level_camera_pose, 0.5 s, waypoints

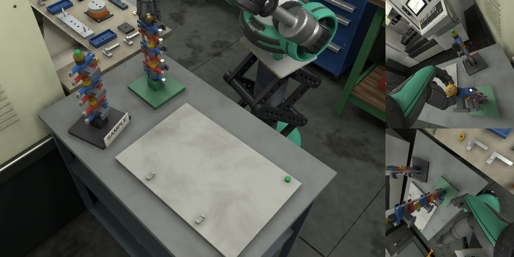R -140 832 1262, 51 17 -84, -42 90 -8, 96, tips 15 -12 123, 21 106 124, 4 106 125, -13 107 122, -28 104 102. L -153 739 1089, 1 100 -1, 36 0 93, 29, tips 15 -24 125, 24 -67 125, 6 -69 125, -10 -40 66, -21 -39 60. Base. Camera 1079, -1 77 63, 100 1 0
R465708565551517416458590492096t500500500i500500500m500500500r500500500l500500500 L462685522501600499536500593029t500500500i500500500m500500500r500500500l500500500 B500500500

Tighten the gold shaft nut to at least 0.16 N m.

L462685523501600499556500583012t501484496i499507498m499508498r500500495l501499495
